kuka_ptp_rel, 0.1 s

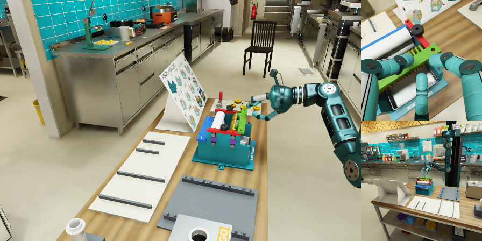R joints 45 -8 130 77 -79 83, 462 -113 187, 84 -2 -55, -36 -77 -52, 27, tips 0 -22 152, 18 11 152, -19 11 152. Torso joints 717. Base. Camera 69 715 603, 60 -65 -47, -74 -67 -3

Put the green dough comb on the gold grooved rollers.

PTP_REL {A1 1.20, A2 -0.90, A3 -3.95, A4 4.50, A5 -0.07, A6 -9.33}
GRIP(28.4)
